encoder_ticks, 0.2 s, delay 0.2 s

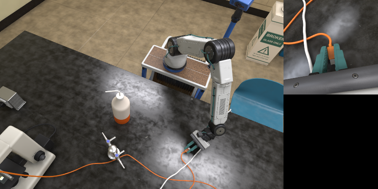R joints -43 47 104 102 -50 138, 811 274 790, 64 -43 -63, -53 -85 4, 15. Camera 1267 132 1910, -51 -20 -83, -43 90 4
1561,2579,3229,3204,1476,3622,15

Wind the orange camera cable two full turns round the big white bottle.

1638,2468,3382,2670,1667,3591,0
